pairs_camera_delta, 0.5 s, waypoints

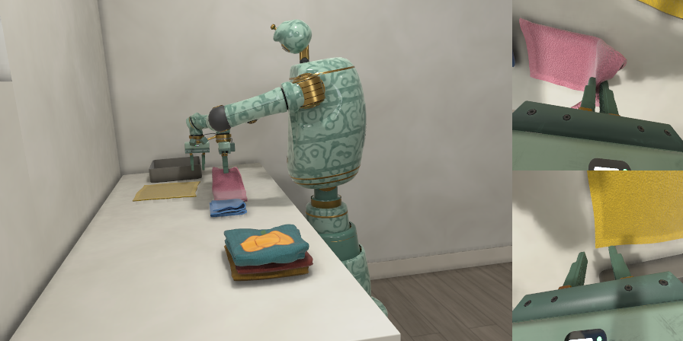R -269 -13 2030, 1 97 23, -99 5 -15, 38. L -128 -1 1846, 7 99 13, -12 -12 99, 8. Base. Camera 1282, -6 -97 -22

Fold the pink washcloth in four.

R: position x=+0 y=+0 z=+0 | L: position x=+7 y=-2 z=-57 rotation rx=+5.6 ry=-1.6 rz=+0.5 grip=-2 | base forward=+0 left=+0 turn_left=+0.0
